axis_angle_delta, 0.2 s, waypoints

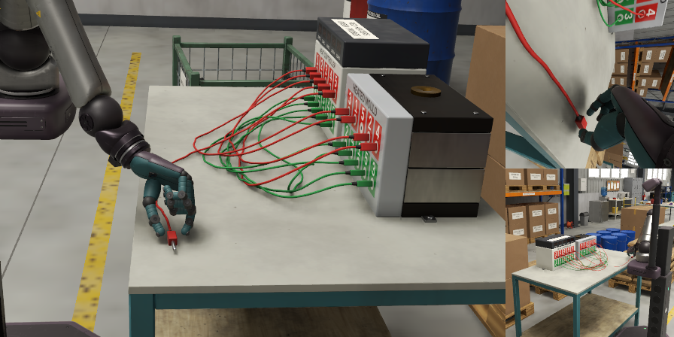R 373 -449 23, 7 -68 -73, 100 10 0, 15, tips 15 26 124, 15 68 125, 7 43 74, -10 40 66, -21 39 60. Base. Camera 357 -1601 574, 12 93 -36, 99 -11 5

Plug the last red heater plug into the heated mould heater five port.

position: 0.0 0.1 -1.2; rotation: -0.10 0.01 -1.00 0.3; gripper: 1.4; thumb: 0.0 0.0 0.0; index: 0.0 0.0 0.0; middle: 0.0 0.0 0.0; ring: 0.0 0.0 0.0; little: 0.0 0.0 0.0
base: 0.0 0.0 0.0
